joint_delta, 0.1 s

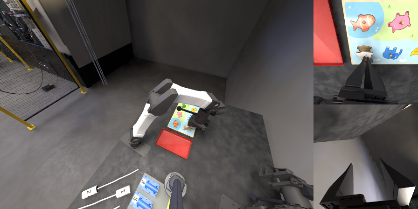R joints -50 -83 173 15 32 4, 267 -322 964, 98 14 -14, -10 96 28, 75. L joints 47 27 86 67 91 -49, 331 63 906, 0 1 -100, 99 -10 0, 6. Camera -93 43 1495, 57 36 -73, 54 -84 0

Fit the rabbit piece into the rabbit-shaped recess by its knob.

L503500505496500487494
